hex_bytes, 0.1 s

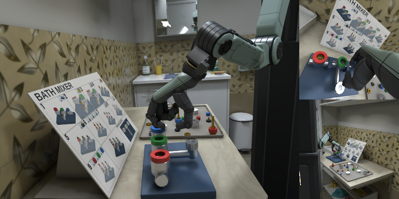R 45 222 554, 4 100 -2, -90 4 42, 16, tips 22 31 129, 23 81 130, 8 52 90, -13 48 80. Base. Camera 337, -2 23 97, 100 7 0

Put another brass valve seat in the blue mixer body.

6D780880E8328027AEDBA800800800800800800800800800800800800800800800
